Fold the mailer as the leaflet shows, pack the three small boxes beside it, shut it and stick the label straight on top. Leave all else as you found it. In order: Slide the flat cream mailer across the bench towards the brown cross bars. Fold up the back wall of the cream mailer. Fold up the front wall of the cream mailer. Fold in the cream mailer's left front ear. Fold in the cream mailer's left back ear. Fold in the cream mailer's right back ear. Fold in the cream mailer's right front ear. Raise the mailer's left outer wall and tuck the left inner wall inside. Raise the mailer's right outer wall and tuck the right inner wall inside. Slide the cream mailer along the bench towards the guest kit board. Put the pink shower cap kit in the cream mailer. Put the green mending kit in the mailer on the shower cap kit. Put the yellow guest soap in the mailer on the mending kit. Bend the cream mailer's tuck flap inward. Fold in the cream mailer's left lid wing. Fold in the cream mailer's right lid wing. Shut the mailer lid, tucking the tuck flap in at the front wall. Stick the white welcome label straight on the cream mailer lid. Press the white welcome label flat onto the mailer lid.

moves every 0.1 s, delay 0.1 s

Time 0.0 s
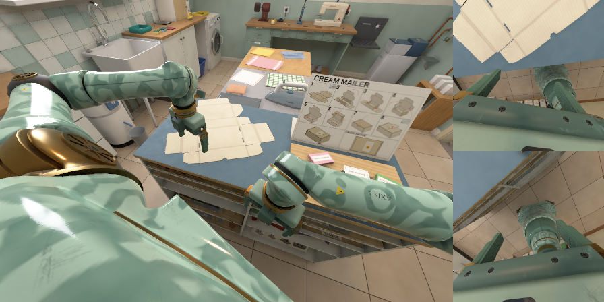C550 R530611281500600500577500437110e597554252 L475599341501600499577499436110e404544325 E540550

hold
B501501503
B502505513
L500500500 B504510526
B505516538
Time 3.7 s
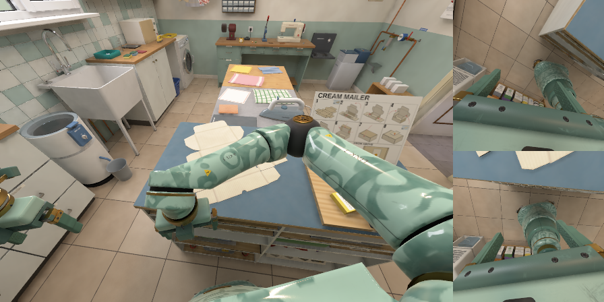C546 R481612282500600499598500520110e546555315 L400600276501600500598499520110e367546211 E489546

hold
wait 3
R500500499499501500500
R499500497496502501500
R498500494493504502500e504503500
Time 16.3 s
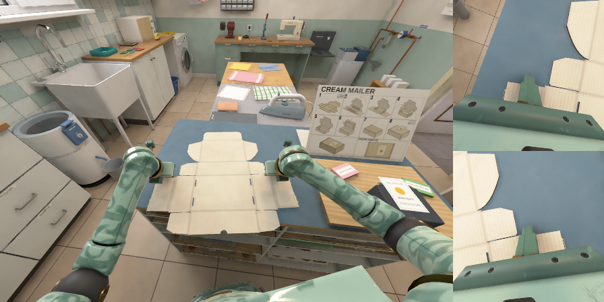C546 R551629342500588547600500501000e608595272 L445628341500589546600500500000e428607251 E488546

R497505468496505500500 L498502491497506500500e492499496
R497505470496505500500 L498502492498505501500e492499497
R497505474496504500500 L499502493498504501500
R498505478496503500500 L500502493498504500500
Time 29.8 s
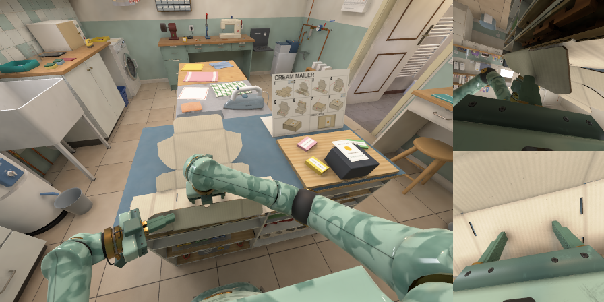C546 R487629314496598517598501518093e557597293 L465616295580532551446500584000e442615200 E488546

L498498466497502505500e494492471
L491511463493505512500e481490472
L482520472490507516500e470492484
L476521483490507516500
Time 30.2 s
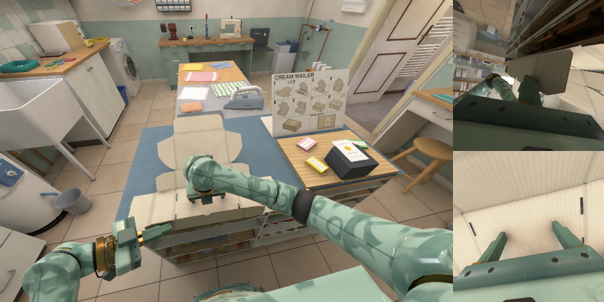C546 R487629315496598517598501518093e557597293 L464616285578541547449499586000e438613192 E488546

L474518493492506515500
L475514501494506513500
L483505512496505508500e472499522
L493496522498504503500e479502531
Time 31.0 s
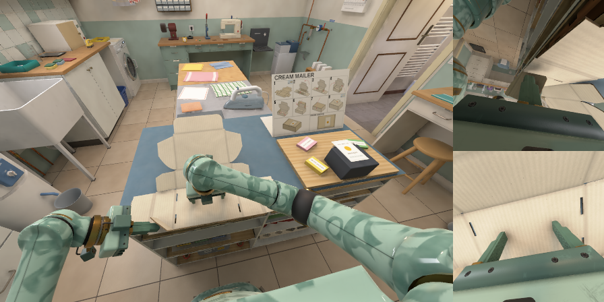C546 R487629315496598517598501518093e557597293 L454622290572565524469500595000e414610209 E488546

L523494514500510500500
L527495506500516499500
L527498499500517499500e502499524
L526501493500513499500e508502514
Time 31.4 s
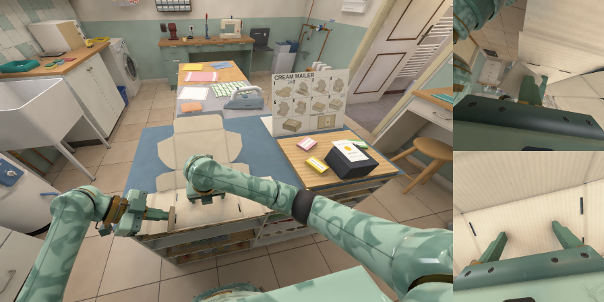C546 R487629314496598517598501518093e557597293 L463619296575565511486500599000e412609223 E488546

L524504489500507500500e511505501
L520507487500503500500e512506493
L512506491
L503503498
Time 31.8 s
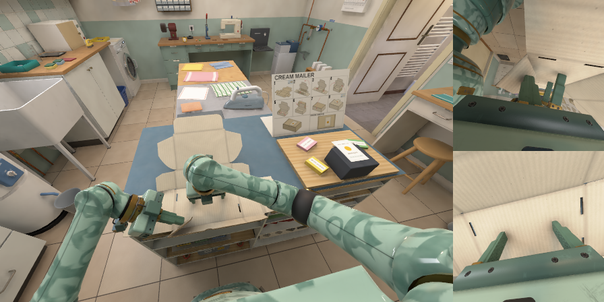C546 R487629314496598517598501518093e557597293 L473621291576565501499500600000e415611225 E488546

L484498514500497498500
L462494532500494496500e486492515
L449491543500492495500e483489521
L446490545501491496500e483487523
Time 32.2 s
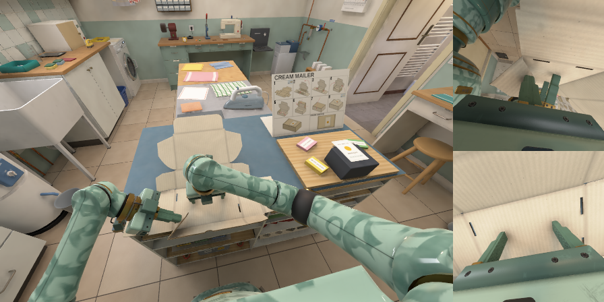C546 R487629314496598517598501518093e557597293 L467620296578563504495500600000e413610227 E488546

L447491544501491496500e484486525
L447491544501491495500e486485527
L452496543501494495500e490485531
L458503542501497496500e495483536
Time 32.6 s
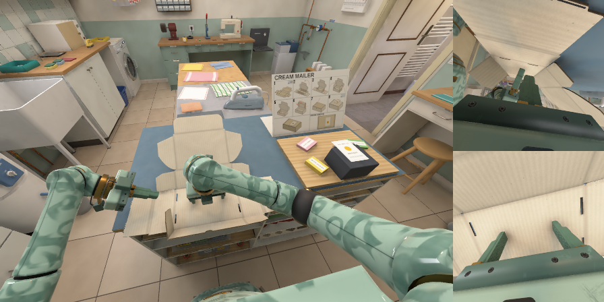C546 R487629314496598517598501518093e557597293 L445616314581557514483500599000e407604237 E488546

L471516539501502496500e503482543
L484526536501507496500e511478549
L503526528500508497500
L522518519500505499500
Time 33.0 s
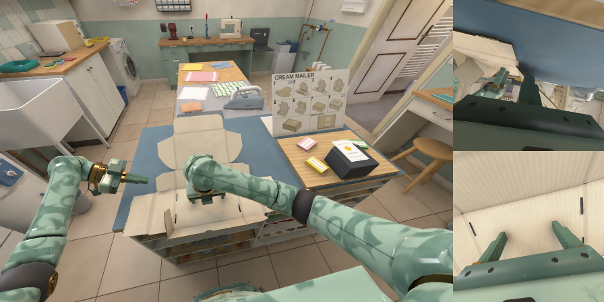C546 R487629314496598517598501518093e557597293 L432621330585551513485500599000e407596255 E488546

L526510510
L515504504
L503502502
L499501501500500500500
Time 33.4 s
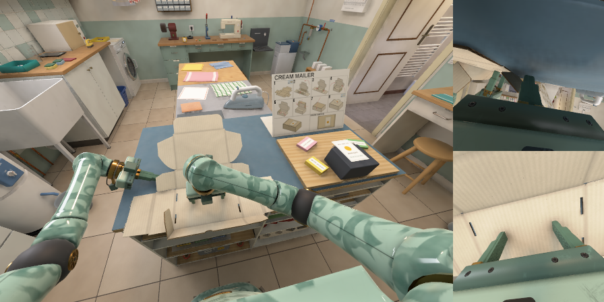C546 R487629314496598517598501518093e557597293 L440626335586550509490500600000e413594262 E488546

hold
L502497496500498501500
L506490488499494503500
L510486481499489505500
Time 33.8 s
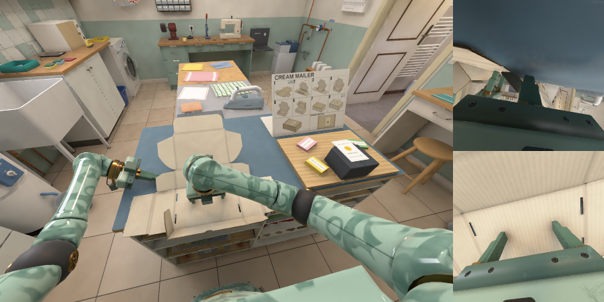C546 R487629314496598517598501518093e557597293 L440626335586551510489500599000e413595260 E488546

L513486478498485506500e501525455
L516488478498483506500e506523457
L518490479498483506500e508519461
L521493482498484505500e511516467
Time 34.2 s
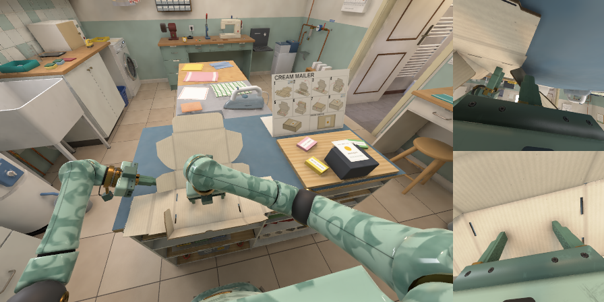C546 R487629314496598517598501518093e557597293 L445620326578558525469500595000e412605243 E488546

L524495487498486504500e515513476
L527497495498488503500e518510488
L528499504498492502500e520508499
L526503512499495501500
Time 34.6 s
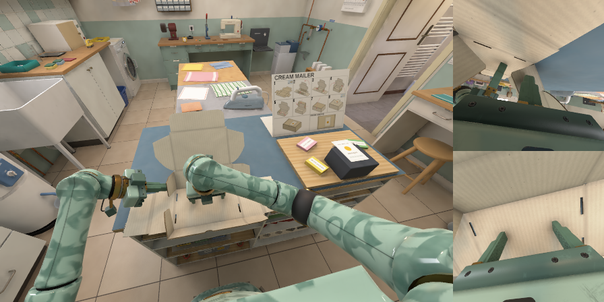C546 R487629315496598517598501518093e557597293 L454617320567564539450499586000e418611232 E488546

L522507517
L518512518
L514515517
L509514512
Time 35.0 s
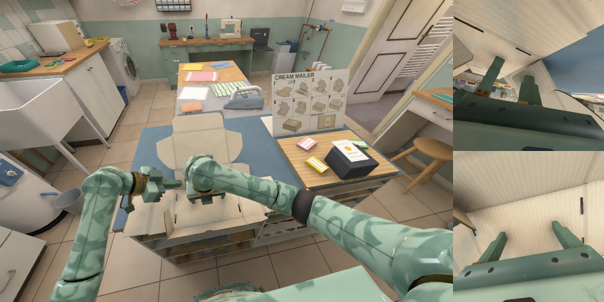C546 R487629314496598517598501518093e557597293 L464619326564564542446500584000e426612237 E488546

L504508506
L497497500500502500500
L489485493500506500500
L482478489501510501500e474491506
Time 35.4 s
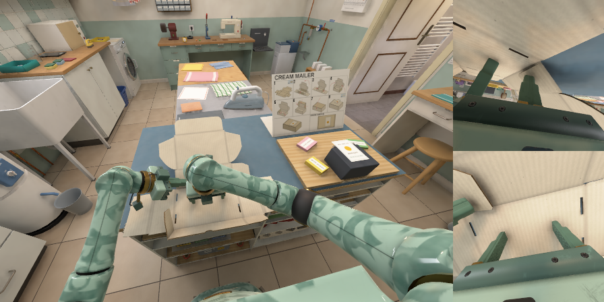C546 R487629314496598517598501518093e557597293 L466622329565564541447500585000e428612238 E488546

L477478486502514504500e469488507
L474479485503517508500e464484507
L470481484505519511500e461480507
R503499500500499500460 L475483484506523514500e465478509
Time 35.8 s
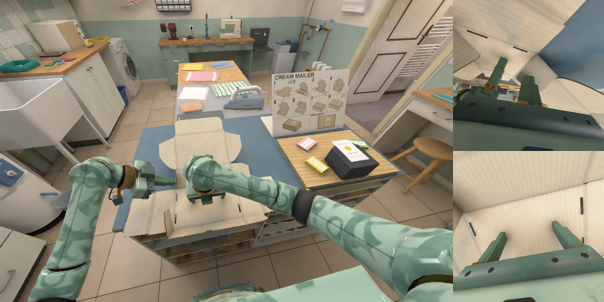C546 R487629314496598517598501518093e557597293 L458613323567567531463494593000e416607241 E488546

R506476500500498500460e507485516 L488485485508527517500e472478515
R514456502502495502460e522465534 L499485485509531519500e478477520
R527450504504490506460e539462532 L503486484509532520500e482476521
R536456506504485508460e550479513 L505487486509532520500
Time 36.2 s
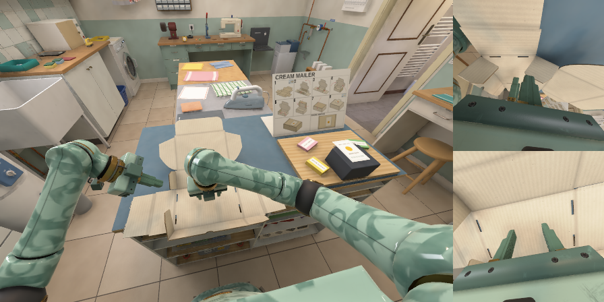C546 R490620314494598518598502521048e561590299 L452607316558580516502479598000e404598245 E488546

R538464507504481510481 L509490490510531520500e486472525
R534476507504477512500 L514493494510531520500e490470528
R529489506505473514500 L520497498509531520500e500473532
R527497505505471515500 L525499501509531520500e510476535
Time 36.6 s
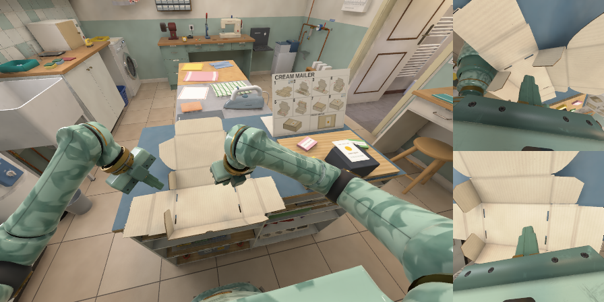C546 R504605317475595520588514546000e581587299 L456603311537593507551474582000e398587256 E488546

R527501505506471515500 L528500503509531520500e515477535
R527501505506471515500 L528500504510531520500e518475535
R526501504505470515500 L528500504510531520500e521474534
R525502507504472514500 L530507503508526517540e525484527
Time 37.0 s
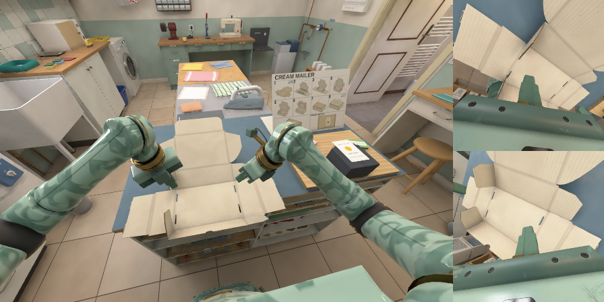C546 R515605319448585510557525578000e595597282 L466603312512599509587485547000e404577270 E488546

R525506515503477514500 L533520502505518511540
R523513527501485513500 L529535499503510506540
R522520541498494511500 L520548497501504502540
R518525548495499508500 L510548497500501500540e517541478
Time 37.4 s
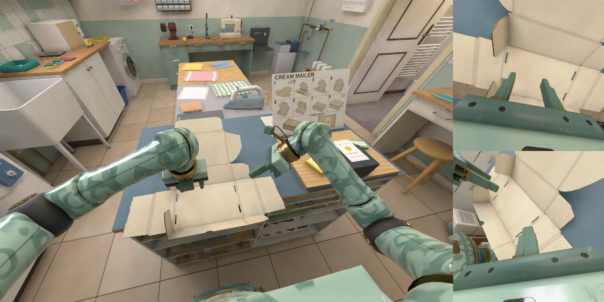C546 R525607326431572493523531592000e600598276 L479611313497599517598500519052e415577278 E488546

R514529549492501505500 L504540498500500499514
R507532546490502502500e471491532 L500527498
R501534542487502498500e465485539 L500515499
R496527530489501497500 L500508499
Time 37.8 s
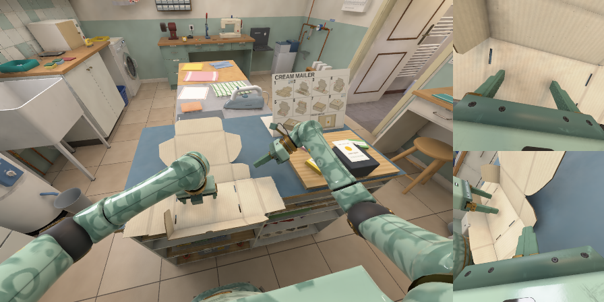C546 R531619346424564486519543588000e592596285 L482627313497598517598500518093e421590270 E488546

R497514514494500497500 L500506499
R499504503 L499504499
hold
hold
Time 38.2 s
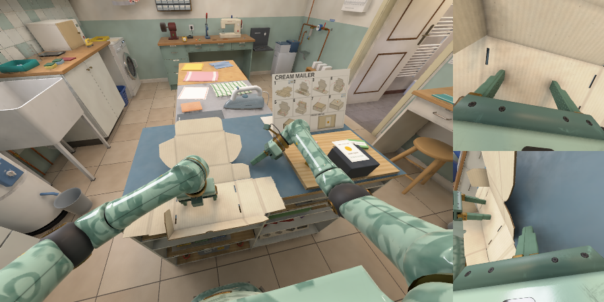C546 R530626354426563478520552583000e584592294 L482629313498598518598499518093e421591269 E488546

hold
hold
R485501496501501500500 L499505499
R472501491502501500500 L499507499
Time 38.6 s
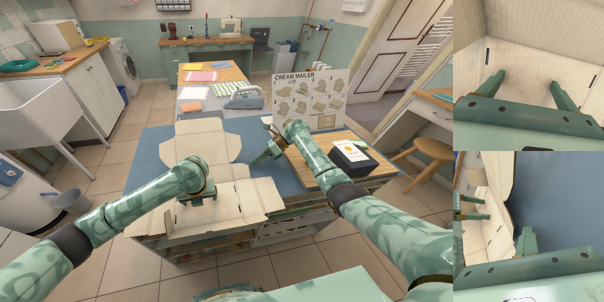C546 R530626354426564479521552583000e584592294 L482629313498598518598499518093e421591269 E488546

R475495484508499501500 L499508499
R488488478514498503500 L499510499
R495485475518498503500
R494487473520499503500e509523461
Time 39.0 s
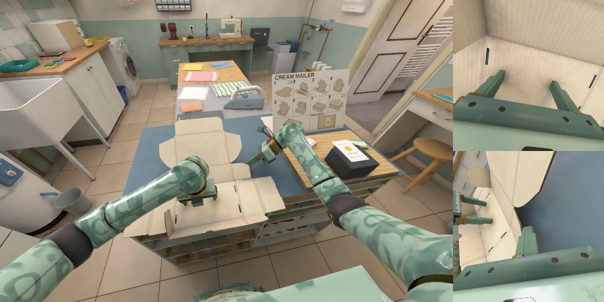C546 R522624348425565486520542588000e584598287 L482629313498598518598499518093e421591269 E488546

R491490473520499502500e503523460
R487494472519499500500e498521462
R480497475518498499500e491519467
R474499480516498499500e483516473
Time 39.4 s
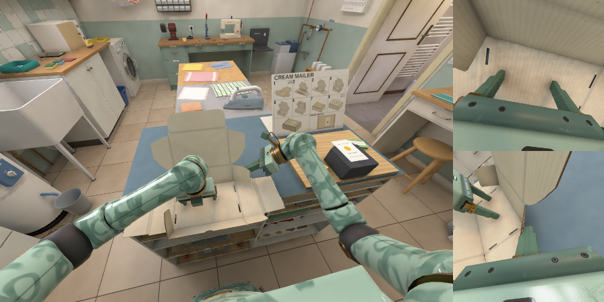C546 R520618337424565505519516597000e587607272 L481629313498598518598499518093e420591269 E488546

R473498491510500499500e480511485
R472501499504502499500
R472506505501502500500
R475510508
